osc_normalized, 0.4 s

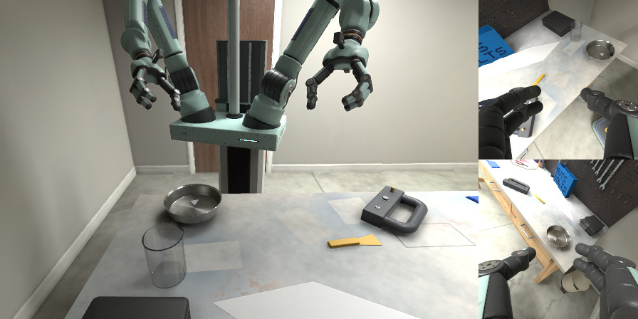R 508 -63 245, 54 61 -58, 84 -42 34, 71, tips 0 -53 177, 15 40 178, -15 40 178. L 485 430 269, 62 -16 -77, -37 -92 -10, 69, tips 0 53 177, 15 -39 168, -15 -39 168. Camera 1185 387 411, -87 -26 -42, -28 96 0

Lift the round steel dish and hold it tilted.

[0.116, 0.144, -0.129, -0.192, -0.073, 0.135, 0.48, 0.000, 0.083, 0.000, 0.000, -0.068, 0.001, 0.000, -0.068, 0.001, 0.255, 0.056, -0.173, 0.096, 0.141, -0.162, 0.42, 0.000, -0.084, -0.106, 0.000, 0.047, -0.013, 0.000, 0.047, -0.013]
